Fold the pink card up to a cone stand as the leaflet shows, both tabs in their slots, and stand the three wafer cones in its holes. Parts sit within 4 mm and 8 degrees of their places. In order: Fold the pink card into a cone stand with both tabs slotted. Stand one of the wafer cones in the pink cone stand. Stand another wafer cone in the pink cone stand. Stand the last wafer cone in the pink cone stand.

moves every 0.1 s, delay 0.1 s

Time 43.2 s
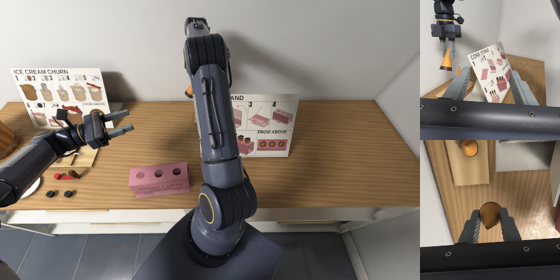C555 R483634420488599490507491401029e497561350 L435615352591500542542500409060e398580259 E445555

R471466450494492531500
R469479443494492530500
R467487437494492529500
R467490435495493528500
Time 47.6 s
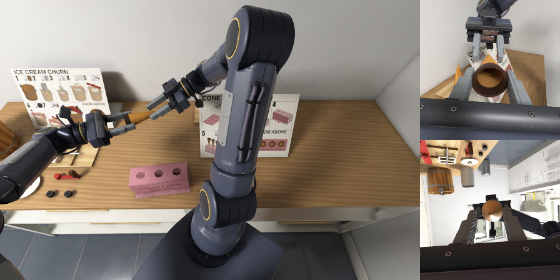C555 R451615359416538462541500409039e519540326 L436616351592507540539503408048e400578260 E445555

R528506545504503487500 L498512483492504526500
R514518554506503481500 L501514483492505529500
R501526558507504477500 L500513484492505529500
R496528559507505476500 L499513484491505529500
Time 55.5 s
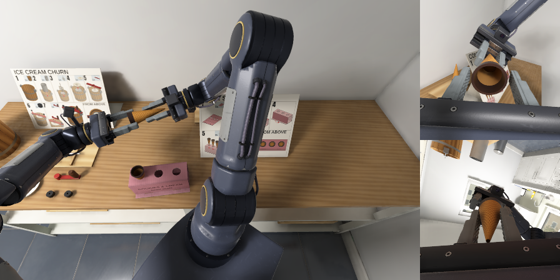C555 R445617357407518468537540416030e522544332 L439616354591500542542491410060e398581260 E445555

hold
L500499498500500500497
L500499498500500500496
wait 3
L500499499500500500497
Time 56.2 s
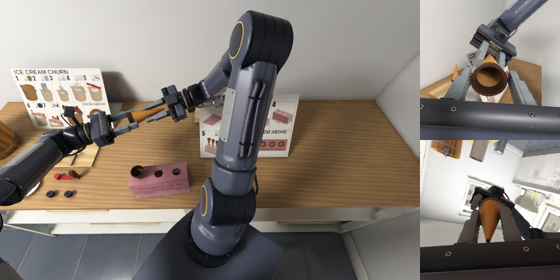C555 R445616357407518468537540416030e522544332 L439616354591500542542491410056e398581260 E445555

hold
L501499498500500500497
R500499498
L501499498500500500497
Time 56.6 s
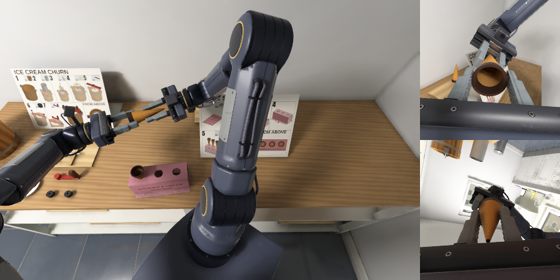C555 R445616357407518468537540416030e522544332 L439616354591500542542491410050e398581260 E445555

hold
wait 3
R500499499500500500509
hold
hold
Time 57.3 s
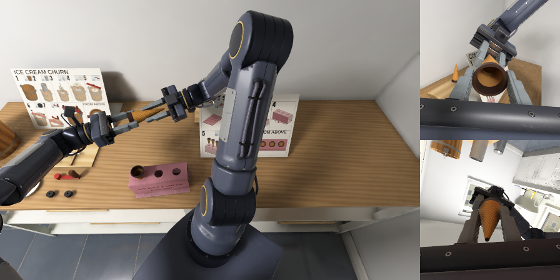C555 R445616357407519468537540416030e522544332 L439616354591500542542491410047e398580260 E445555

hold
R500499498
hold
R507498501
R520497506
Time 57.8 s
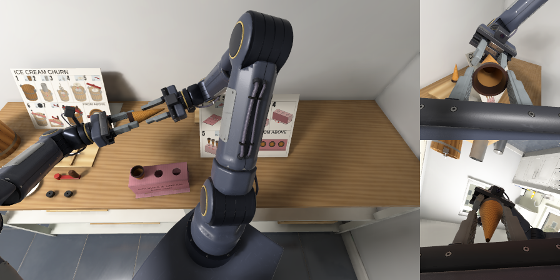C555 R444616357407518468537540416039e522544332 L439616354591500542542491410048e398580260 E445555

R535495516501501498500
R545495526502501495500
R544497537503501490500 L496500495500501503500e503497501
R537501548505501483500 L490503489499502507500
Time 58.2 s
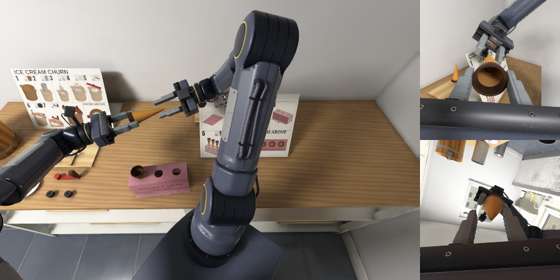C555 R457615364407522469537540416039e524543331 L439616354591500542542491410048e398580260 E445555

R530504555507502478500 L491506485497503514500
R527504557508502477500 L500510484495505522500
R528504558509503476500 L509512484494506528500
R529504560509503476500 L513513485493506530500
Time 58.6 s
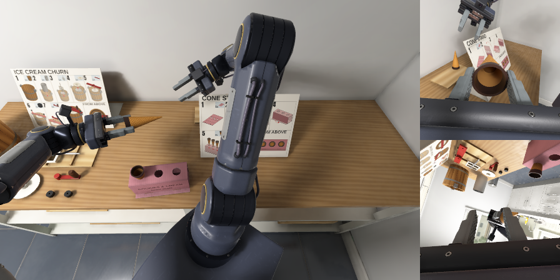C555 R471616385417548474546535419039e524546334 L436618349591519538539495408048e401574258 E445555

R529505559509503475500 L512513485493506529500
R530508559509503474500 L510513485493507530500
R533517552510503473500 L509513484493507530500
R537530541510503472500 L509512484493506529500
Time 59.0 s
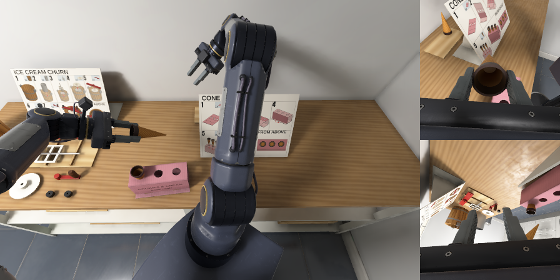C555 R483619410438577484554527420039e519553343 L441624344577557527532501405048e414561257 E445555

R539540532510503472500 L509511484493506529500
R540544527511503472500 L508510485493506529500
R541546525511503471500 L508510485493506529500
R542546524511503471500 L507509485493506529500
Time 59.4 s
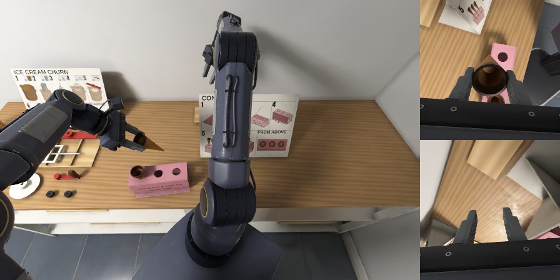C555 R500634425472596497559515421039e513559349 L444629338549586514522503403048e430552257 E445555

R539545523510502473500 L506509486494506528500
R533542520508502477500 L506510487494506526500
R523535514506501484500 L504513489495504520500
R513527508504500492500 L503515492497503513500
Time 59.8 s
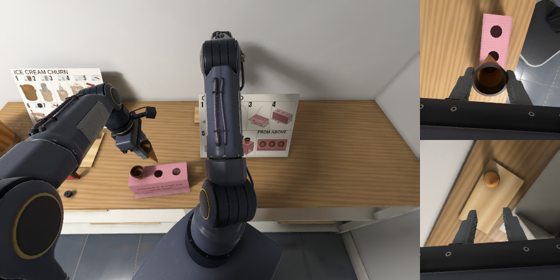C555 R516652434509599509560502420039e505566355 L446633333512599503513502401048e448548257 E445555

R505517503502500497500 L501513495499501506500
R502507500
L500501499500500501500
hold
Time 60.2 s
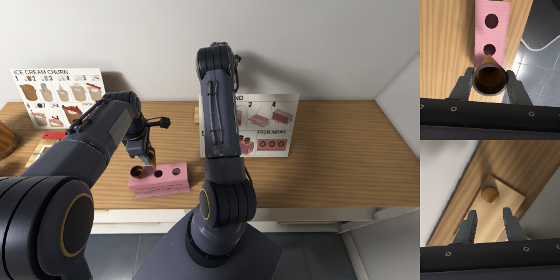C555 R519661437516598512559500420039e503571357 L447638331500600500510500401048e454549258 E445555

R500499498
R501505499500496500500 L500508498
R502514500500490500500 L500523498499500499500
R505526501500486500500 L500539499499500498500
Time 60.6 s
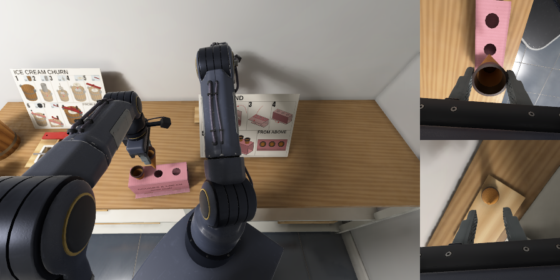C555 R519661437516598513561500421039e503571358 L447639331500600500510500401048e455550259 E445555

R506535503500485500500 L500549500
R506538503500488500500 L499551498500500499500
R505533504501494500500 L500545498
R503524503 L500533498
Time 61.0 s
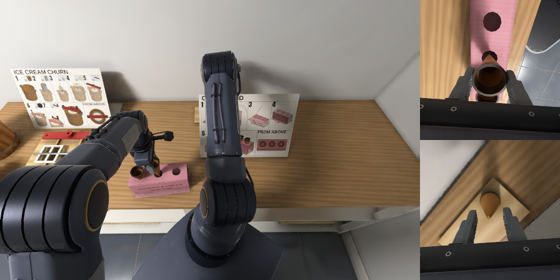C555 R522675438514598515575500434039e506578361 L447658331502600499510499401048e453557266 E445555

R503516501 L501523498
R501509500 L500513499
R501503499 L500505499
hold
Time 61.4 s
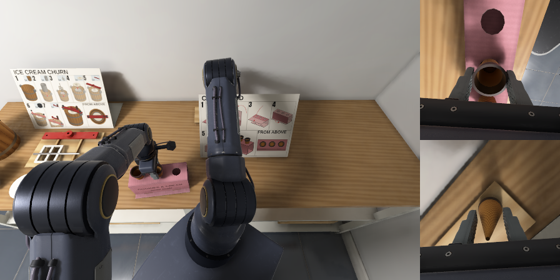C555 R523683439513598516576500435039e507583363 L447669331502600499510499401048e453562269 E445555

hold
R500499499500500500497 L500499498500500500512
R500498499500500500496
hold
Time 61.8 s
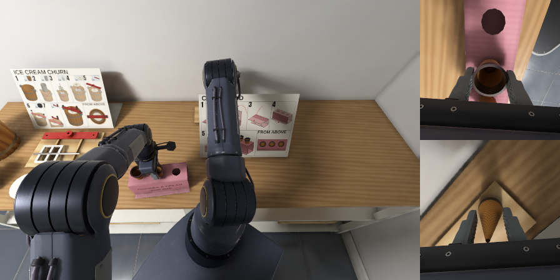C555 R523683439513598516576500435039e507584363 L447669331502600499510499401050e453562270 E445555

R501498498
R500499498500500500497
hold
R500499499500500500497
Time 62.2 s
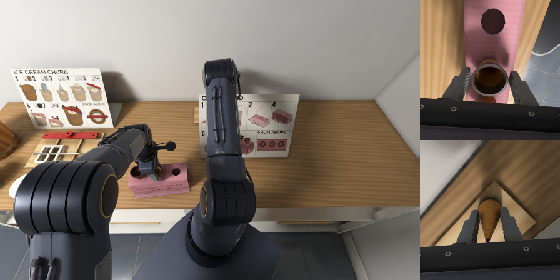C555 R523683439513598516576500435032e507584363 L447669331502600499510499401060e453562270 E445555

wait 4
L500500499
hold
hold
hold
R499482498500499501500 L500488499
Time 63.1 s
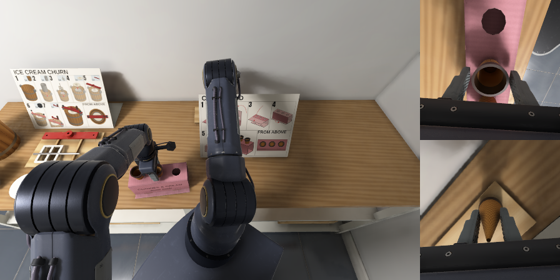C555 R523683439513598516576500435030e507584363 L447669331502600499510499401060e453562270 E445555

R495464496500498504500 L500477499500500498500
R487447493499497511500 L497464501502499493500
R478441489496495519500 L495461503503497487500
R472436487495494525500 L492464506504496482500
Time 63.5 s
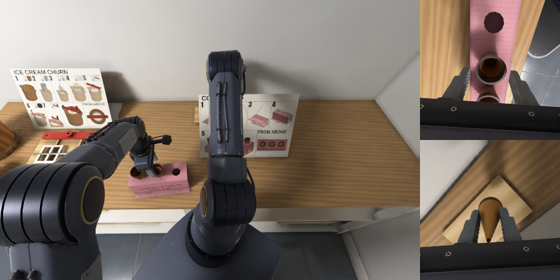C555 R519668438503599515577507437030e509576360 L446659332508600500511500401060e450558267 E445555

R467435485495492529500 L492472507505495478500
R465436483495492530500 L491477508506495477500
R464435482494492531500 L491478508506495476500
R465434482494492532500 L491479507506495477500
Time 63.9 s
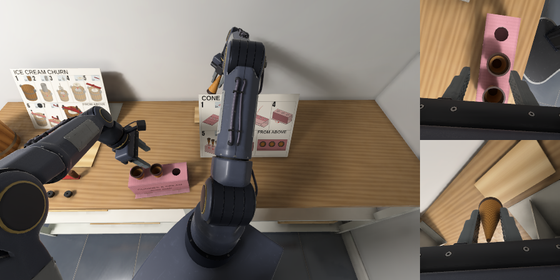C555 R506642432464593507575533443030e520566354 L443648335537593509518502402060e434555262 E445555

R465433481494491532500 L490478508506495476500
R463436476495491532500 L490477508506495476500
R461442468495491531500 L489477507506495476500e468517496
R460459456495492528500 L489477507506495476500
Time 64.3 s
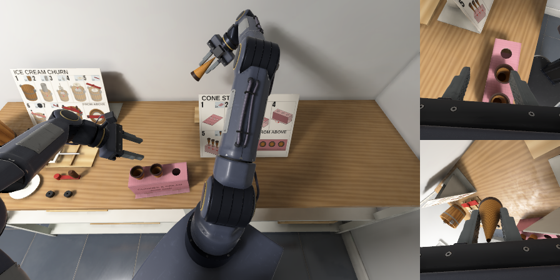C555 R491617424428569494561560448030e527563351 L438639339564574519526502403060e418560259 E445555

R460477447495494524500 L490477508505495476500
R460493440496495519500 L489476508505494476500
R463503439497496515500 L488476507506494477500
R465508439497496513500 L487476507506495477500
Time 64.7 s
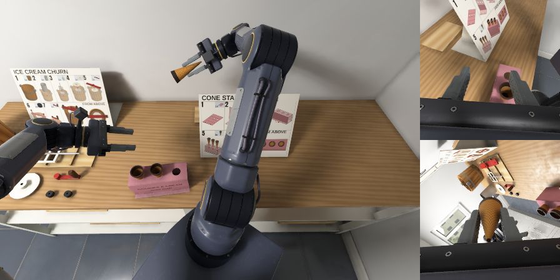C555 R475609404411544485545573449030e530554341 L434629343583548529534499406060e406567257 E445555

R466509439497497512500 L487476507506495477500
R465509439498497512500e503490487 L489476508506495477500
R466509439498497512500 L493477508505495478500
R469509442498496512500 L503480511504496481500
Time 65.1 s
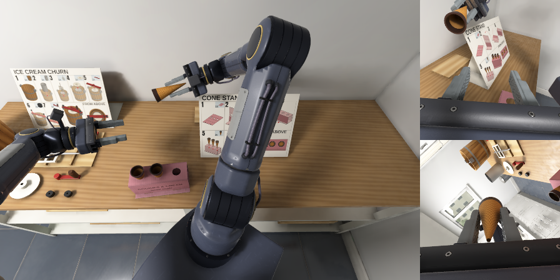C555 R460613380406527480534579449030e531547333 L429620347591517538539495408060e397576256 E445555

R472507449498497511500 L513486513503497487500
R478506460498497508500 L517492511502498493500
R486504473499498505500 L515496507
R494501486 L508499502
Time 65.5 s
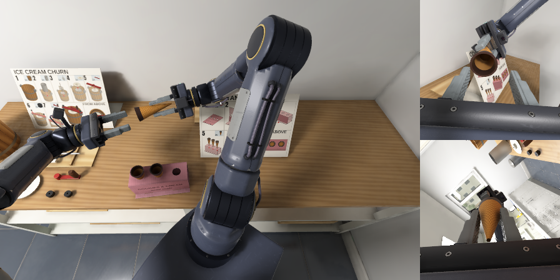C555 R449616362404513475525581448030e531546333 L434615352591501541541491409060e395581257 E445555

R498500493
R500499497
hold
R500499499 L501500499
R495499497 L505500501501500500500
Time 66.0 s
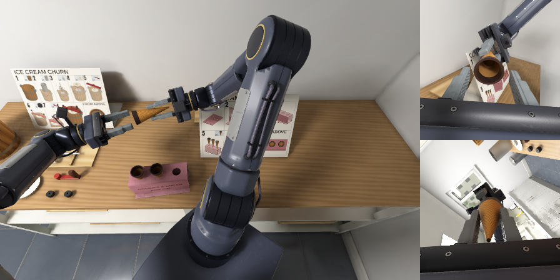C555 R448616359404512475524582448030e530546333 L435615352591501542541491409060e396581258 E445555

R491499494500499501500 L509500503
R490499493 L510500503502500500500
R492500495 L508500502
L505500500
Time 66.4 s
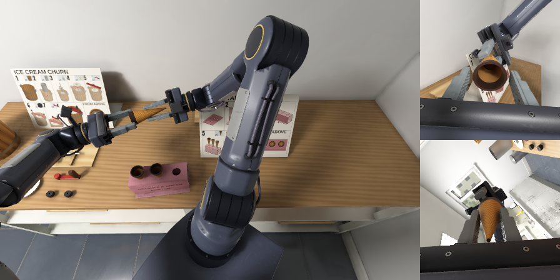C555 R445616358404511474524582448030e530547334 L438616354591500542542493409060e397582259 E445555

R499499498
hold
L500499498500500500497
hold
hold
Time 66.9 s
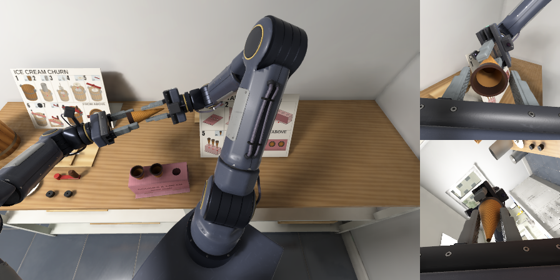C555 R444616358404511474524582448030e529547334 L439616354591500542541493409060e397582260 E445555

hold
L500499498500500500497
R500499498
L500499499500500500497
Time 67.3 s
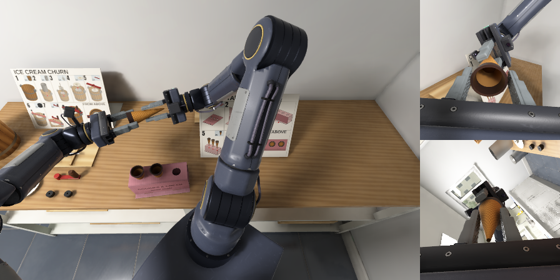C555 R444616358404511474524582448030e530547334 L439616354591500542541493409054e397582260 E445555

hold
L501499498500500500497
L501499498
hold
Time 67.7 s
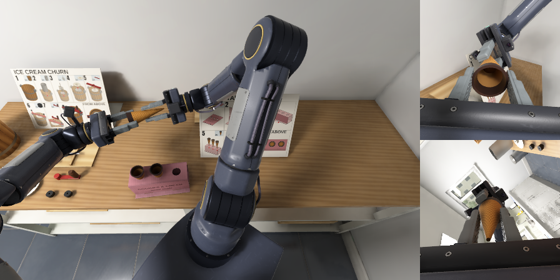C555 R444616358404511474524582448030e530547334 L439616354591500542542493409048e397582260 E445555

hold
hold
hold
R500499498500500500509
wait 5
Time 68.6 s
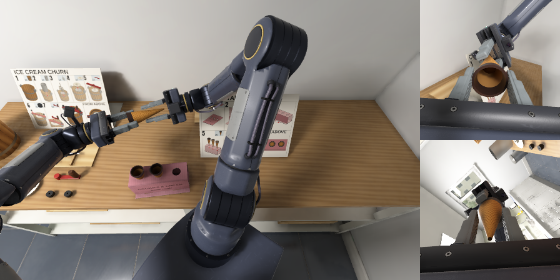C555 R444616358404511474524582448039e530547334 L439616354591500542541493409048e397582260 E445555

R507499501
R520498505
R535496511 L498500495500501503500
R547495515 L494503489499502507500
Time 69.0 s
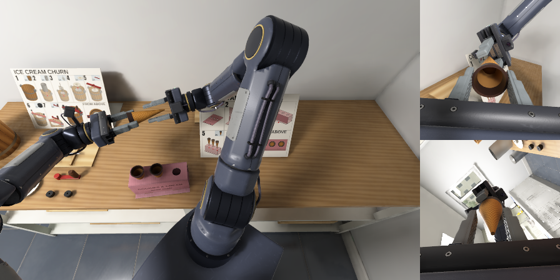C555 R447616359404511474524582448039e530547333 L439616354591500542541493409048e397582260 E445555

R551496518 L497506485497503514500
R548498518 L509510485494504522500
R538499515 L520512486493505528500
R527499511 L524513487493506529500
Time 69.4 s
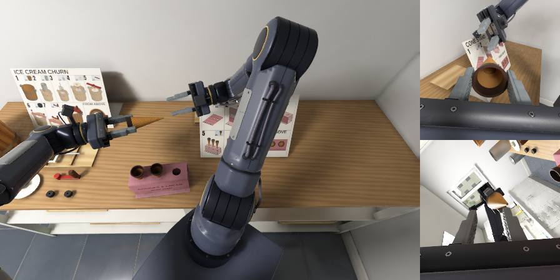C555 R467615366404512474524582448039e534547332 L439619350591518538539496408048e400574258 E445555

R515499505 L522513486493506529500
R506499502 L522513486493506530500
R501499499 L521512486493506529500
L521511486493506529500
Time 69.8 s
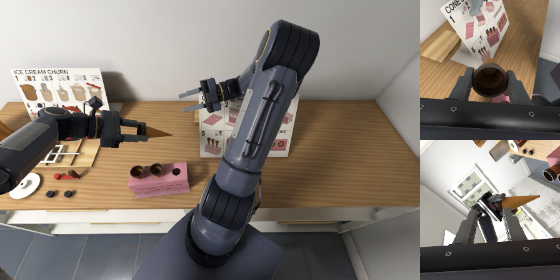C555 R474615369404511474524582448039e535548333 L447624345578557527532502405048e414560257 E445555

L520511486493505529500
L520511486492505530500
L519510487492506529500
L519509487493506529500
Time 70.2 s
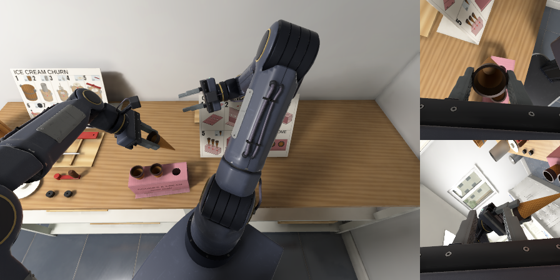C555 R474615369404511474524582448039e535548333 L456629339549586514523503403048e434551257 E445555

L518509487493506528500
L516510487494505525500
L513513490495504521500
L508515493497502513500
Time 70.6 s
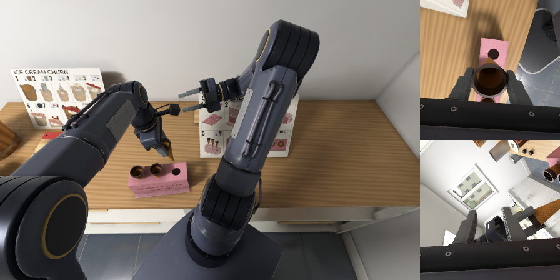C555 R474615369404511474524582448039e535548333 L463633335513599503514501401048e454549259 E445555

L503513496498501507500
hold
L500501498
hold
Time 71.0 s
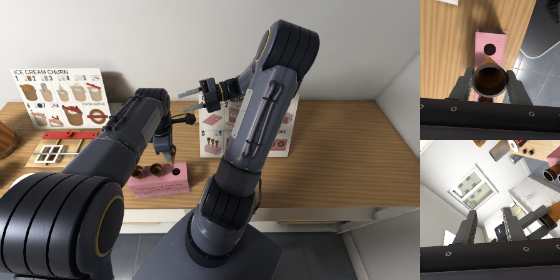C555 R474615369404511474524582448039e535548333 L464638333500600500512500401048e461552260 E445555

hold
L501515499500500498500
L501533498500500496500
L501548498500500496500
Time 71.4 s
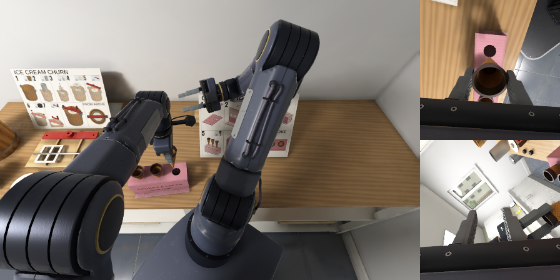C555 R474615369404511474524582448039e535548333 L465642333502600499512499401048e461552261 E445555

L501552498501500496500
L501548498
L500540498
L500528499
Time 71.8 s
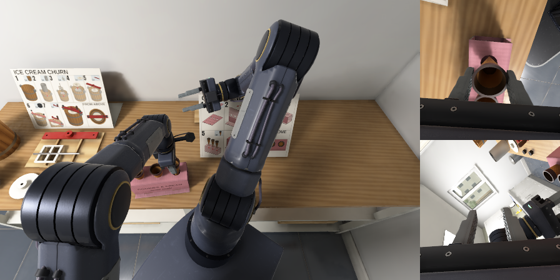C555 R474615369404511474524582448039e535548333 L465662333506600500512499401048e459559267 E445555

L500518499500500500512
L501509498
hold
hold
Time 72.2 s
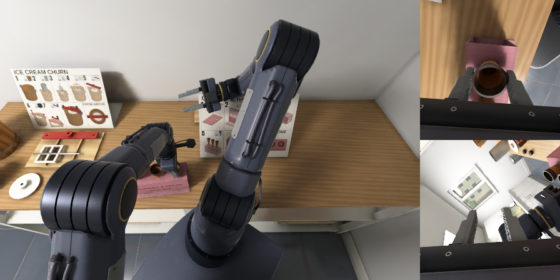C555 R474615369404511474524582448039e535548333 L465669333506600500512499401049e459563270 E445555

hold
L500499499
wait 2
L498482499
L496464498
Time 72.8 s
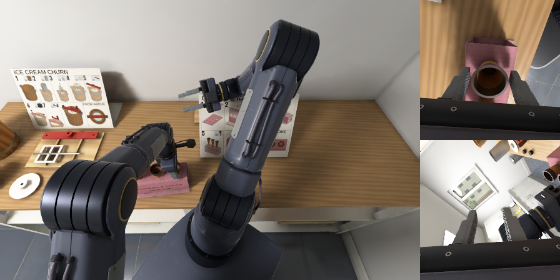C555 R474615369404511474524582448039e535548333 L465669333506600499512499401060e459563270 E445555

L490446498501500501500
L485439496500500502500
L481436496500500503500
L480444496500500504500
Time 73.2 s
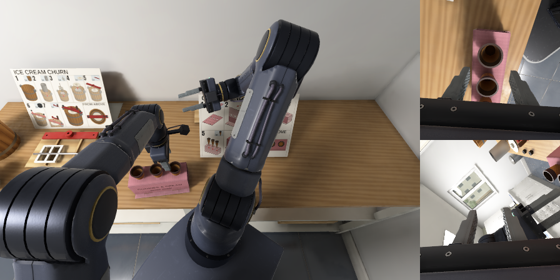C555 R474615369404511474524582448039e535548333 L460647332505600500512500401060e457554263 E445555

L483457496
L489471497500500502500
L495486498
L498495498
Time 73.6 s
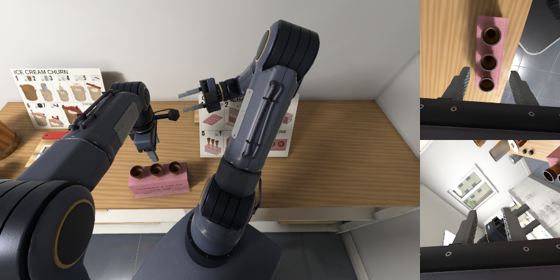C555 R474615369404511474524582448039e535548333 L454631332501600501512501401060e455548257 E445555

L500499498
hold
hold
hold
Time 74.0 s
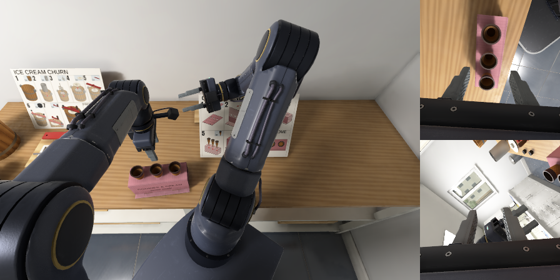C555 R474615369404511474524582448039e535548333 L454631332501600500512500401060e455548256 E445555

hold
hold
hold
hold
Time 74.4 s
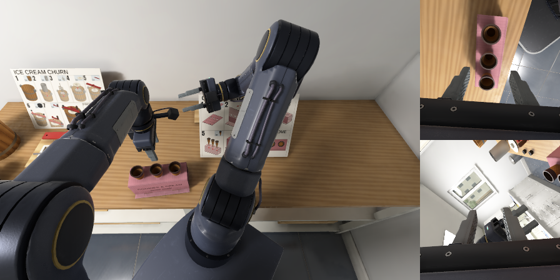C555 R474615369404511474524582448039e535548333 L454631332501600500512500401060e455548256 E445555

done
